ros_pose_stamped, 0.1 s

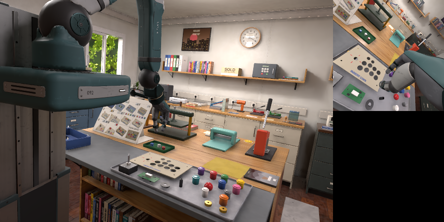R 161 413 225, 0 -1 -100, 27 96 -1, 15, tips 15 25 124, 15 68 126, 6 43 75. Base. Camera 470 -425 452, -32 93 -16, 94 34 9
pose: {position: {x: 0.1607, y: 0.4126, z: 0.2255}, orientation: {x: -0.139, y: -0.990, z: 0.003, w: 0.001}}
gripper: {position: 0.0153}
thumb: {thumb_x: 0.0152, thumb_y: 0.0254, thumb_z: 0.1240}
index: {index_x: 0.0151, index_y: 0.0680, index_z: 0.1256}
middle: {middle_x: 0.0062, middle_y: 0.0435, middle_z: 0.0747}
base: {forward: 0.0000, left: 0.0000, turn_left: 0.000}

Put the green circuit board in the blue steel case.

pose: {position: {x: 0.1529, y: 0.4034, z: 0.1743}, orientation: {x: -0.130, y: -0.992, z: 0.000, w: -0.002}}
gripper: {position: 0.0161}
thumb: {thumb_x: 0.0154, thumb_y: 0.0245, thumb_z: 0.1241}
index: {index_x: 0.0148, index_y: 0.0684, index_z: 0.1257}
middle: {middle_x: 0.0061, middle_y: 0.0434, middle_z: 0.0747}
base: {forward: 0.0001, left: 0.0000, turn_left: 0.000}
